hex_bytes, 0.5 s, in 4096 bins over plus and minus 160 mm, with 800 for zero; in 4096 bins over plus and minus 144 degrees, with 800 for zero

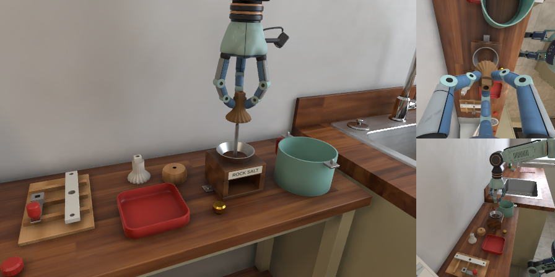R 68 179 575, 0 100 -1, -6 -1 -100, 21, tips 0 -18 146, 17 10 145, -15 9 145. Base. Camera 381, 1 42 91, 100 -3 0

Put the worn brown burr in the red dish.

533A1E7CB800800800F59800800800800800800800800800800800800
